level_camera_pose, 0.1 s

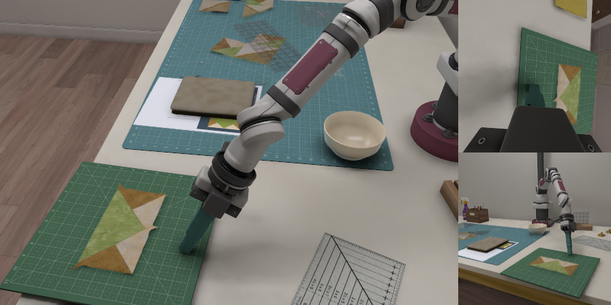R -68 579 438, -47 86 -19, -88 -44 19, 0. Camera 605, 0 65 76, 100 0 0
R483645360453586481412456519000

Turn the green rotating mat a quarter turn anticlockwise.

R484646366453587482412457519000
